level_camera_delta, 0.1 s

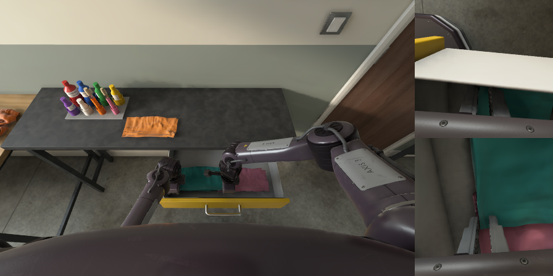R 87 831 253, 0 100 -7, 1 7 100, 14. L -139 830 254, 0 100 -7, 1 7 100, 14. Base. Head 0 57. Camera 1570, 0 84 54, 100 0 0

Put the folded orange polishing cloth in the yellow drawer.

R501499499499500500500 L500499499499500500500 E500500
